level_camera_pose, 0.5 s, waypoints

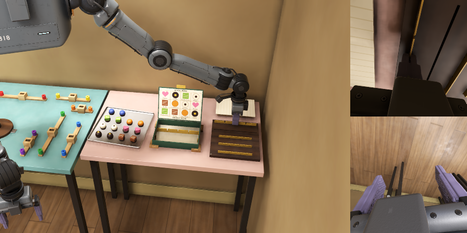R -481 1010 749, 0 100 0, -96 0 -29, 94. L 279 1104 1358, 0 100 0, -13 0 -99, 2. Base. Camera 1131, 0 62 78, 100 0 0
R380752437500600500404500471094 L570776589500600500487500401002 B500500500

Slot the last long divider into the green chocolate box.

L564763581500600500487500401000
